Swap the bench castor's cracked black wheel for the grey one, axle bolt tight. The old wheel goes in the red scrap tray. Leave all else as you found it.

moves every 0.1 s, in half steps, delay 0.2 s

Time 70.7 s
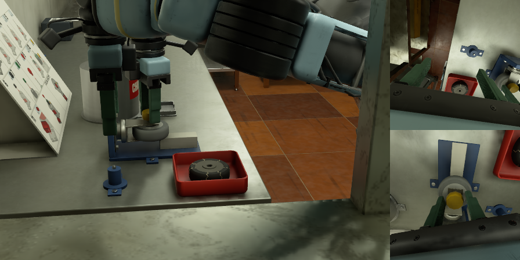C521 R478592513500600500551500414041e518531578 L466573458500600500489500599092e517526400

R500500500500388500500
R499502502502388501500e497510501
R500500500502386501500
R500500500503386499500
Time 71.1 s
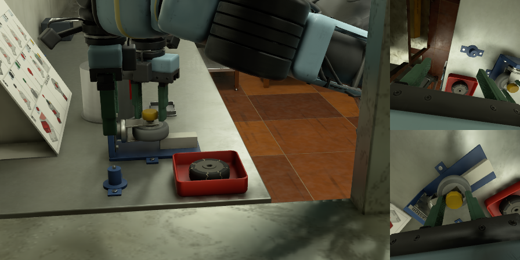C521 R478592512500600500598500480041e517534579 L466573458500600500489500599092e517526400

R500498500501386498500
R500500500500386500500
R500500500500388500500e499506502
R500502500502388501500
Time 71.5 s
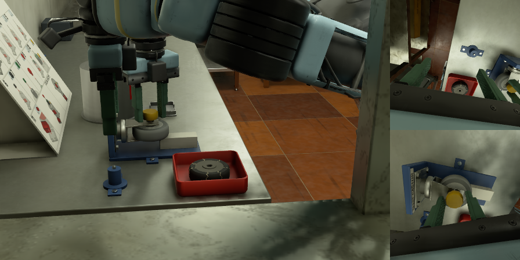C521 R478592513500600500580500560041e517537579 L466573458500600500489500599092e517527400

R501500498502386501500
R500502500500394500500
R500500500500434500500
R500500500500476500500
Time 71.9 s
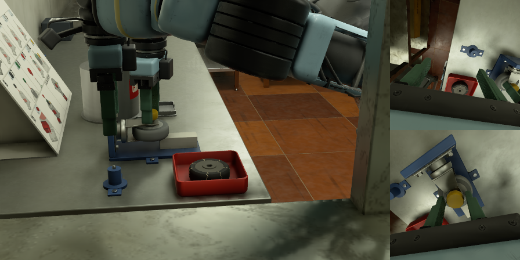C521 R478592512500600500510500599041e516539579 L466573458500600500489500599092e517526400

hold
R500500500500500500460
hold
hold
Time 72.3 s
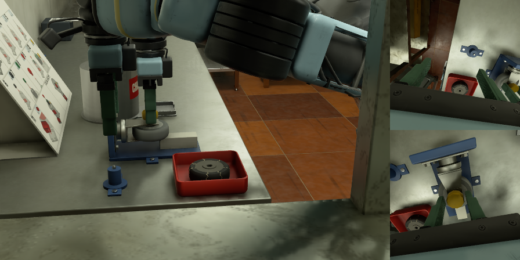C521 R478592512500600500490500600041e516540579 L466573458500600500489500599092e517526400

hold
R499500497500508500500
R499500497500546500500
R499500497498588499500
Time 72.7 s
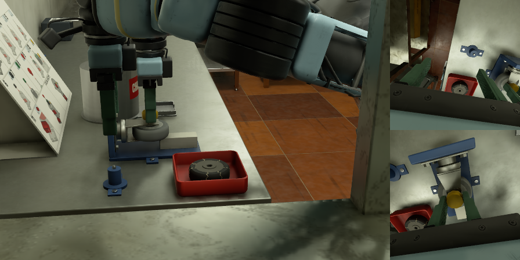C521 R478592513500600500491500600031e516540579 L466573458500600500489500599092e517526400

R498500499498610499500e503486499 Le500500500
R500500500498614499500
R500500500499614502500
R500500500499614502500
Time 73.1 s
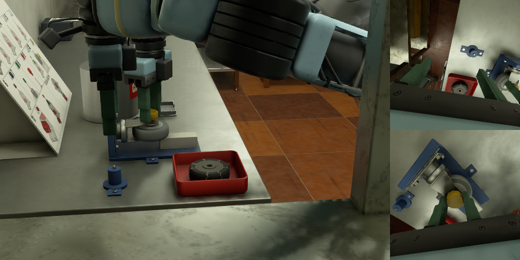C521 R478592513500600500543500590031e516539579 L466573458500600500489500599092e517526400

R500500500497614501500e503486499
R500500500497612501500
R502500501499612502500
R502500501500614500500e505480498
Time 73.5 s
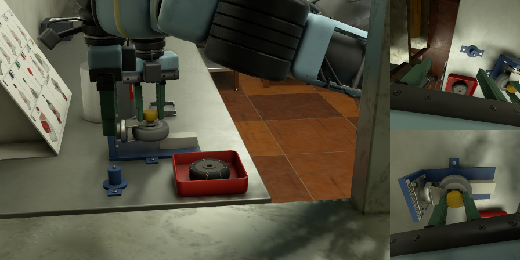C521 R478592512500600500598500519031e517536578 L466574458500600500489500599092e517526400

R502500501500614500500
R502500501500614500500
R502500501500614500500
R504500500500612500500
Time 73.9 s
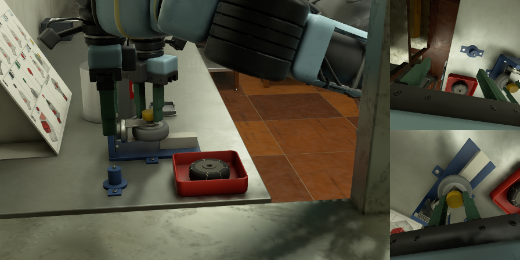C521 R477592512500600500580500439031e518533578 L466573458500600500489500599092e517527400

R504500500500614500500e507480499
R504500500498614499500
R504500500498614499500
R504500500498612499500e507478495
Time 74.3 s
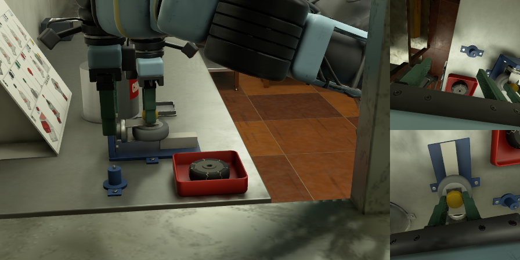C521 R477593513500600500508500400031e518529577 L466573458500600500489500599092e517526400

R504502497498612499500
R504502497497614501500
R504502497497614501500
R504502497497612501500
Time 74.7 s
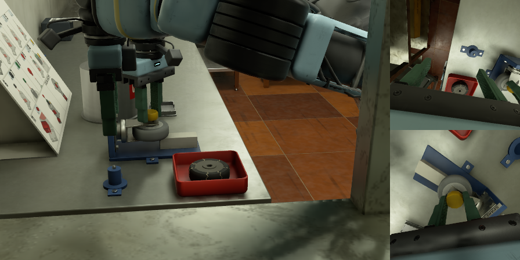C521 R477593513500600501440501420031e520525575 L466573458500600500489500599092e517526400

R504502497497612501500e510472490
R502502497497606501500
R501502498499568502500
R501500498499526502500
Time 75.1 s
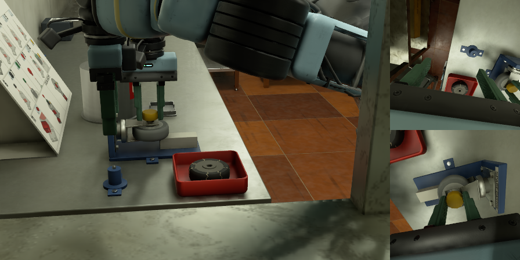C521 R478593513501600500400501501031e521520573 L466573458500600500489500599092e517526400

hold
hold
R501500498499498502510
hold
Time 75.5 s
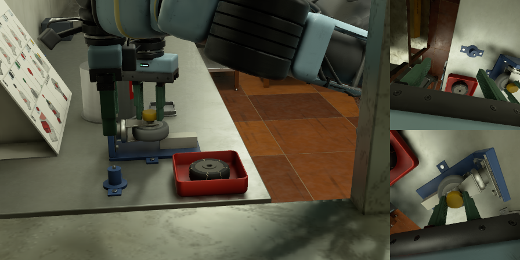C521 R478593513501600500403500522031e522518572 L466573458500600500489500599092e517526400

hold
hold
R500500500500492500500
R500500500500454500500
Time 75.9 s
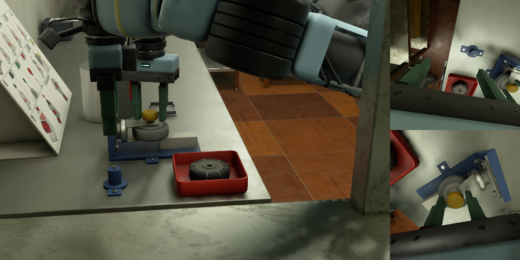C521 R478593513500600500402500521041e522518572 L466573458500600500489500599092e517526400

R500500500502412501500
R500502500502390501500
R500502500501388498500
R500500500501386498500
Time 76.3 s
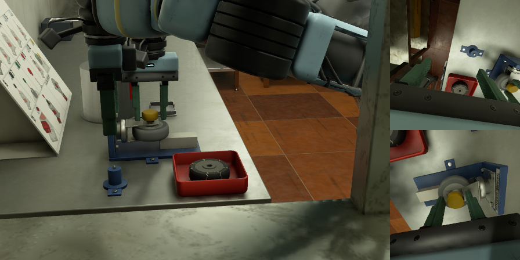C521 R478593513500600500402500479041e521520574 L466573458500600500489500599092e517526400

R498500499500386500500
R501500498500386500500e496516507
R500500500502388501500
R500500500501386503500
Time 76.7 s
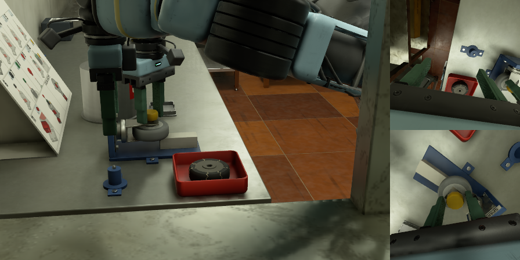C521 R478593513501600500451500413041e519526576 L466573458500600500489500599092e517526400

R500500500500386500500
R500500500500388500500
R500500500500388500500
R500502500502386501500e496514503
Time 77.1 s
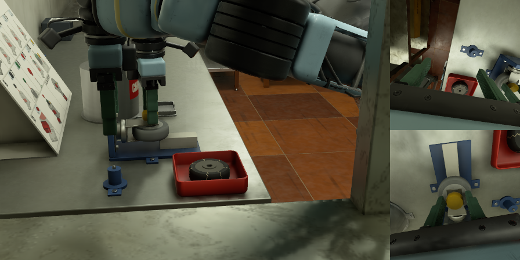C521 R478593513500600500532500405041e518530577 L466573458500600500489500599092e517526400

R500500500502386501500
R501500498502388501500
R500500500500386500500
R500500500500386500500e497510501
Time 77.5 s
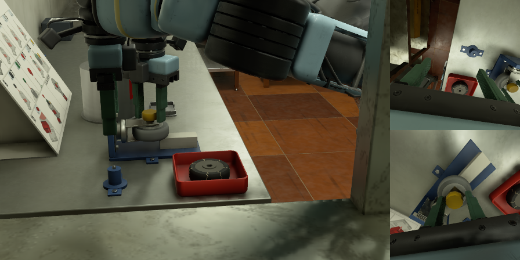C521 R478593513500600500592500460041e517533578 L466573458500600500489500599092e517526400

R500500500502386501500
R500500500502386501500
R500500500500388500500
R500500500501388498500
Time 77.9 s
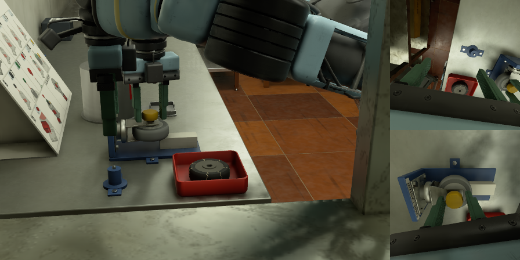C521 R478593512500600500591500542041e517536579 L466573458500600500489500599092e517527400

R500500500502386501500e498506499
R500500500502386501500
R500500500502394501500
R500502500500434500500
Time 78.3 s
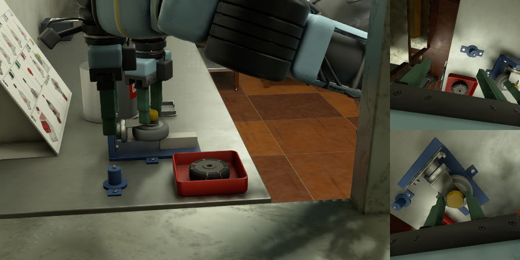C521 R478593512500600500530500595041e516539579 L466573458500600500489500599092e517527400

R500500500500476500500
R500500500500496500500
R500500500500500500460
R500500500
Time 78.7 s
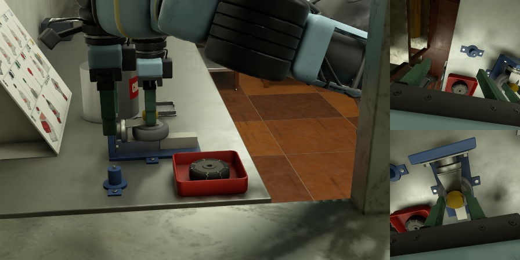C521 R478593513500600500490500600041e516541579 L466573458500600500489500599092e517527400

hold
hold
R499500497500508500500
R499500497500546500500
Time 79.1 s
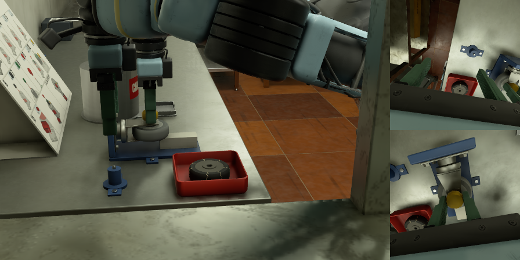C521 R478593513500600500490500600031e516541579 L466573458500600500489500599092e517527400

R499500497498588499500
R498500499498610499500e501486498
R500500500498614499500
R500500500499614502500
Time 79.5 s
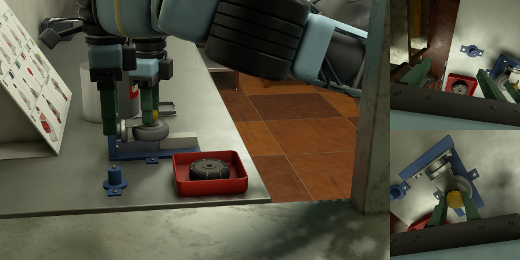C521 R478593513500600500533500595031e516540579 L466573458500600500489500599092e517527400

R500500500499614502500
R500500500497614501500e503486499
R500500500497612501500
R502500501499614502500
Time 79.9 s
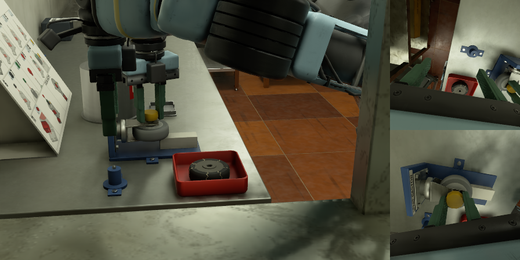C521 R478593512500600501592500539031e516538578 L466573458500600500489500599092e517526400

R502500501500614500500e505480498
R502500501500614500500
R502500501500614500500
R502500501500614500500
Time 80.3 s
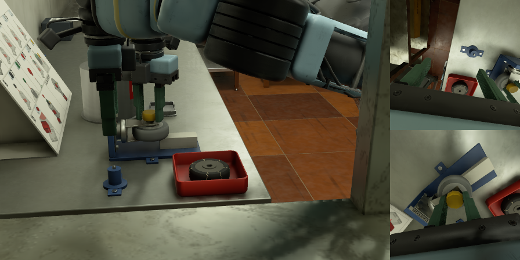C521 R477593512500600500590500457031e517534578 L466573458500600500489500599092e517526400

R504500500500612500500
R504500500498612499500e505480496
R504500500498614499500
R504500500498614499500
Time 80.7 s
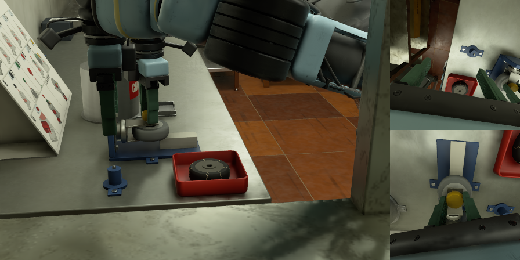C521 R477593513500600500529500404031e518531577 L466573458500600500489500599092e517527400

R504500500498612499500
R504500497498612499500
R504500497497614501500e509476496
R504500497497614501500
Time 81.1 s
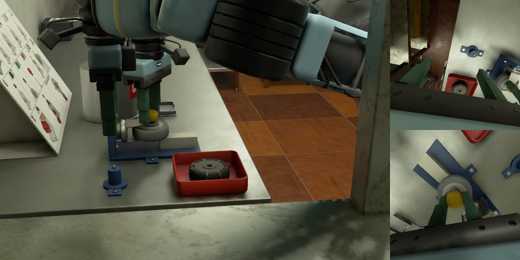C521 R477593513500600501457501410031e519527576 L466573458500600500489500599092e517526400

R504500497497610501500
R504500497497598501500
R502500497497582501500
R500500500500564500500e507484492
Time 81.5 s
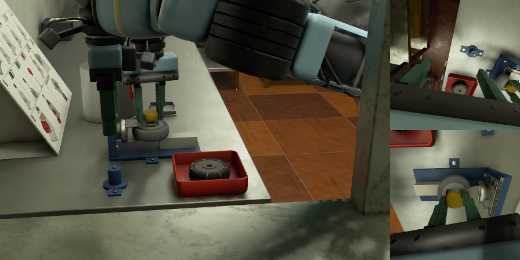C521 R478593513500600500402500478031e520523574 L466573458500600500489500599092e517526400

R501500503500550500500
R503500504500530500500
hold
R502500501
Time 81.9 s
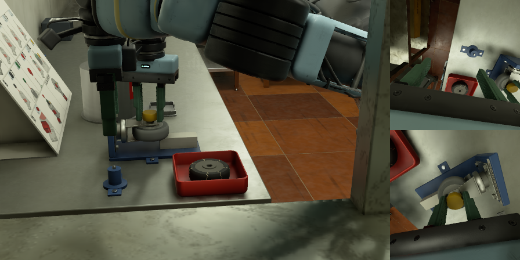C521 R478593512499600500402499518031e522520573 L466573458500600500489500599092e517526400

hold
R502500501501504498529
hold
hold
hold
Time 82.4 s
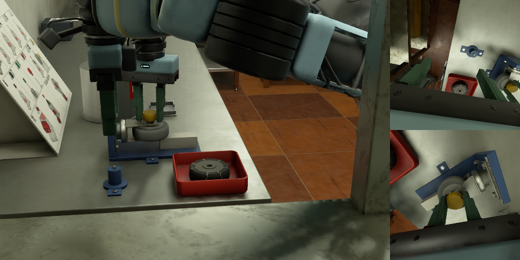C521 R478593512499600500402499520031e522519573 L466573458500600500489500599092e517526400

R500498500500500500500
R500488500
R500474500500498500540
R501456507500496500540
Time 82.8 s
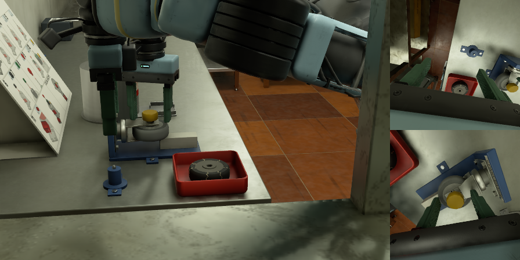C521 R478593513500600500402500522060e522519573 L466573458500600500489500599092e517526400

R501442519500492500540
R502442538500484500536
R504450558500476500500
R505458572500470500500
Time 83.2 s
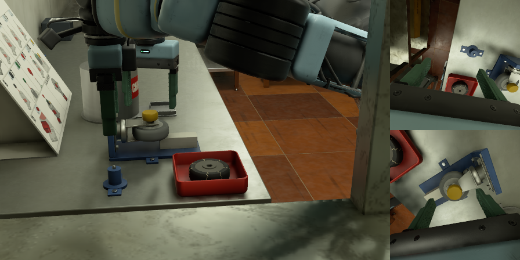C521 R478584514500600500402500518088e524516575 L466573458500600500489500599092e517526400

R504462578500466500500
R505466576501466498500
R505468569501468498500e527494550
R503476552502476501500
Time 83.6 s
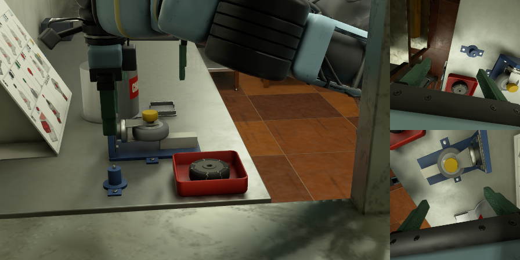C521 R479575528500600499400500497110e529514587 L466573458500600500489500599092e517526400

R504486534502484501500
R502494517
hold
hold
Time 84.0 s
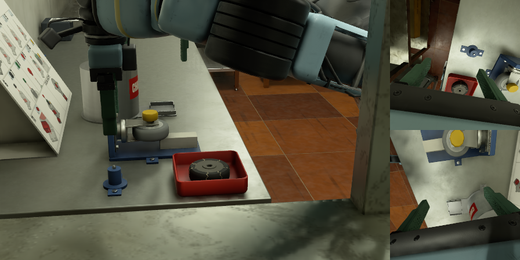C521 R480569540500600500402500479110e533513595 L466573458500600500489500599092e517526400

hold
hold
hold
hold
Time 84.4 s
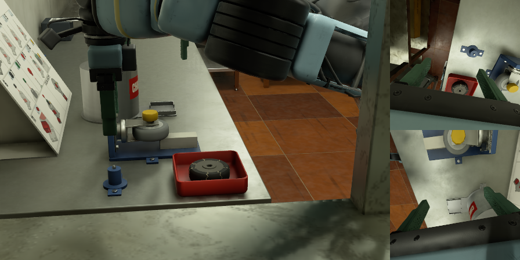C521 R480569541500600500402500478110e534513596 L466573458500600500489500599092e517526400

hold
hold
hold
hold
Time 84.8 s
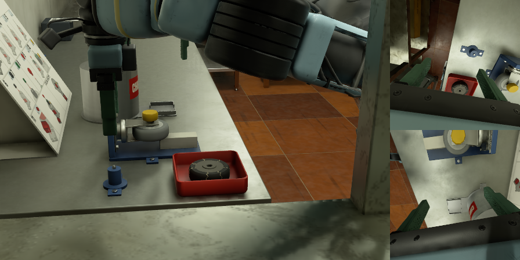C521 R480569541500600500402500478110e534513596 L466573458500600500489500599092e517526400

done
